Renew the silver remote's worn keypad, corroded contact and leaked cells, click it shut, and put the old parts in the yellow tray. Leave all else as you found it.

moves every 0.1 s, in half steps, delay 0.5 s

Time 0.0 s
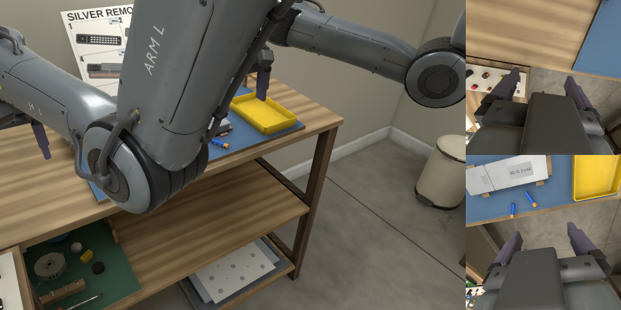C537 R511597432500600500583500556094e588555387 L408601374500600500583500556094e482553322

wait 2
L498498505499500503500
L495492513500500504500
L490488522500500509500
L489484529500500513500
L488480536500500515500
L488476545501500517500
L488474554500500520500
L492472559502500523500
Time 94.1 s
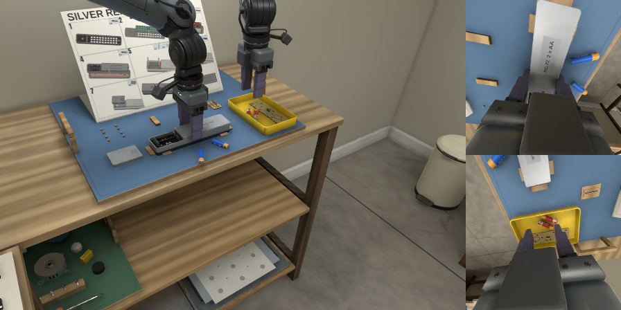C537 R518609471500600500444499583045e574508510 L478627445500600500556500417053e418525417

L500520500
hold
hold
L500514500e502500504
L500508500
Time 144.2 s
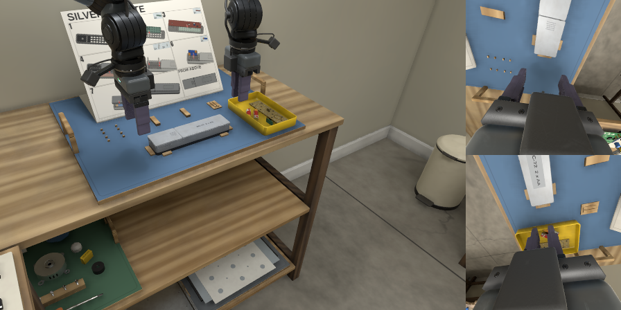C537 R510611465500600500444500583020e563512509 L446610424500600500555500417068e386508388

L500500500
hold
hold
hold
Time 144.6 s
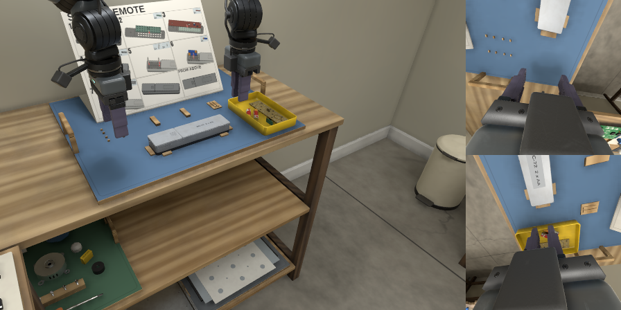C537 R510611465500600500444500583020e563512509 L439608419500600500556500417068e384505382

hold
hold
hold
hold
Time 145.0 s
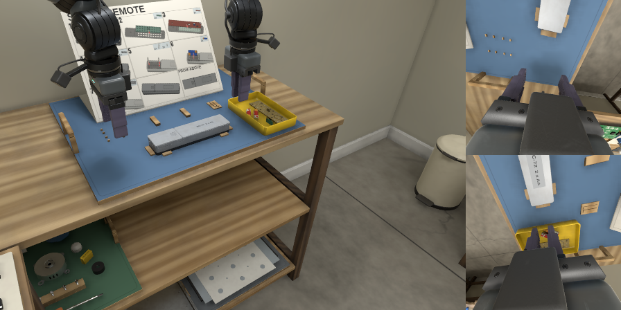C537 R510611465500600500444500583020e563512509 L439608419500600500556500417068e384505382

hold
hold
hold
hold
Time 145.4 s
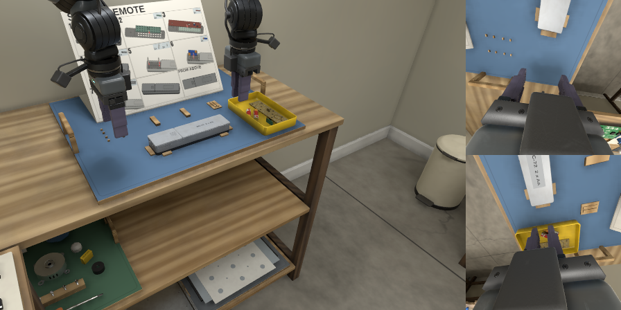C537 R510611465500600500444500583020e563512509 L439608419500600500556500417068e384505382

done
